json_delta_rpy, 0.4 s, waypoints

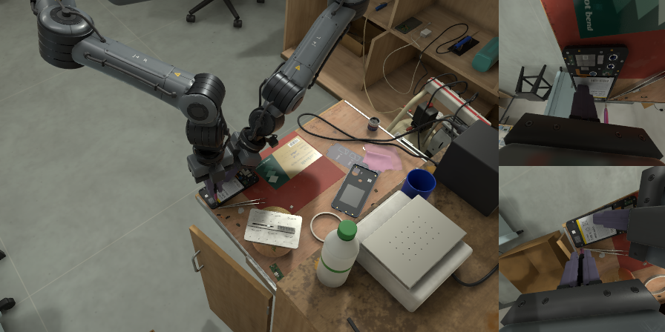R 553 9 833, 2 0 -100, -17 98 -1, 11. L 490 50 775, 5 -56 -83, 100 9 0, 0. Camera 1135 -69 1696, -57 17 -80, 29 96 -1

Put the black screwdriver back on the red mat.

{"right": {"position": {"x": -2.4, "y": -1.6, "z": -7.0}, "rotation": {"roll": -0.1, "pitch": 0.5, "yaw": -7.8}, "grip": 0.00}, "left": {"position": {"x": -1.7, "y": 0.0, "z": -1.8}, "rotation": {"roll": 0.1, "pitch": 0.1, "yaw": 0.0}, "grip": 0.03}}
